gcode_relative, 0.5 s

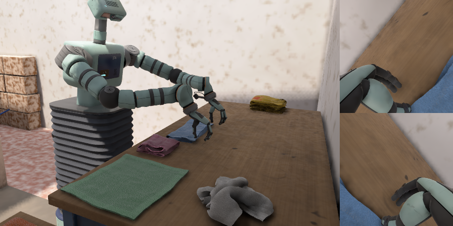R 663 -112 830, -6 -1 -100, 99 11 -6, 32, tips 13 17 105, 18 62 105, 3 61 105. L 655 143 831, -6 1 -100, -99 11 6, 32, tips 12 -17 105, 18 -61 106, 4 -62 105. Base. Camera 1019 -1162 1214, -42 87 -25, 90 43 1

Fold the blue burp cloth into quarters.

T1 G91 G1 X3.1 Y3.1 Z19.1 A0.6 B-2.6 C2.4 S32.0
T2 G91 G1 X9.7 Y7.4 Z18.9 A-0.4 B-2.3 C0.4 S31.9
